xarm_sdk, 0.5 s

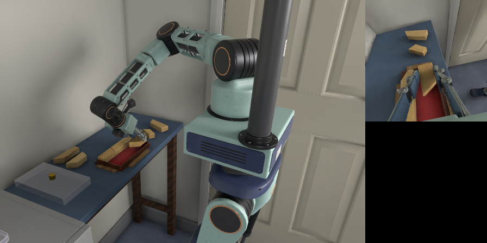R 465 -98 67, 10 -70 -71, -99 -14 0, 38. Base. Camera -212 723 625, 44 -79 -42, -87 -50 2
arm.set_servo_cartesian([464.8, -98.5, 66.7, 179.6, -45.1, -81.4])
arm.set_gripper_position(237)
base.move(0.0, 0.0, 0.0)

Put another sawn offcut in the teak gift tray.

arm.set_servo_cartesian([465.6, -98.7, 61.6, 178.9, -45.0, -81.0])
arm.set_gripper_position(170)
